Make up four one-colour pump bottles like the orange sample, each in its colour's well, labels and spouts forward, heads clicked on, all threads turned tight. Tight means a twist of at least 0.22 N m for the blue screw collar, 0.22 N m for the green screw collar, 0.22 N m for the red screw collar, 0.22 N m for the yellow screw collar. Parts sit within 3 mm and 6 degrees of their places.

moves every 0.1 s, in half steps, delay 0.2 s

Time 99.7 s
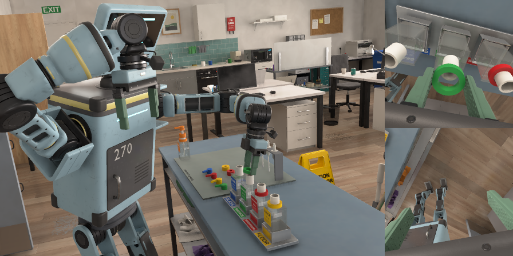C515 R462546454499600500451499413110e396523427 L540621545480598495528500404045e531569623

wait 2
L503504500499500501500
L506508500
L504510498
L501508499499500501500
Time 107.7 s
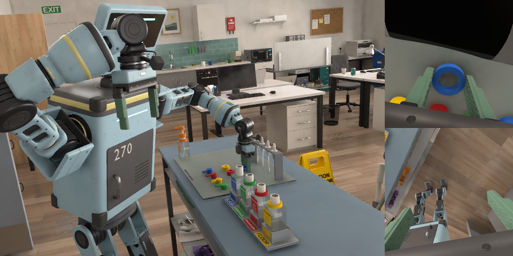C515 R462546454499600500451499413110e396523427 L550657643500600500528500404045e492566681

L484438422499500507500
L483448410498500509500
L481456406498500509500
L478460404499500507500
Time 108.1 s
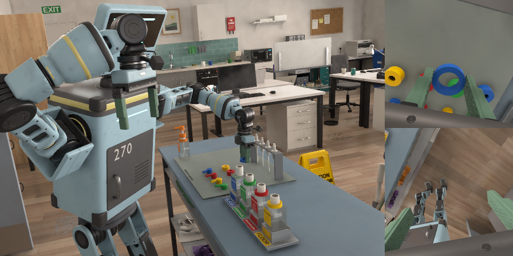C515 R461546454499600500451499413110e396523427 L547642631496600498528499404045e493566680

L480462405499500507500e549502463
L481464403496500507500
L481460401496500507500
L480462402499500507500
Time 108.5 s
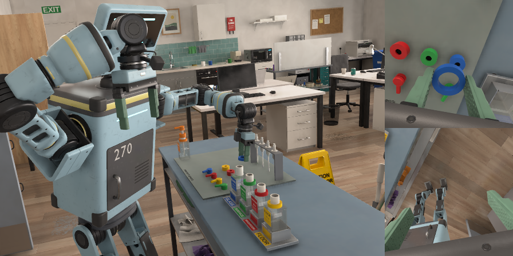C515 R462546454499600500451499413110e396523427 L543633610490599497528500404045e503567673

L480464402499500507500
L480466402496500507500
L480472408496500507500
L480480413498500506500
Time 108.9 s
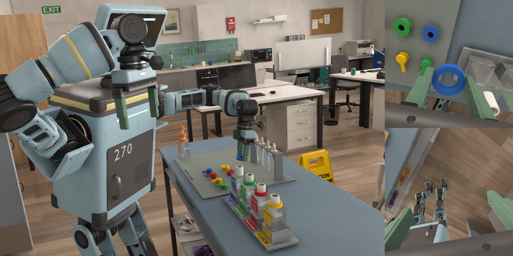C515 R462546454499600500451499413110e396523427 L539624589485599496528500404045e514567661

L483492432499500504500e531496447
L486504458
L492510482499500501500
L497508495
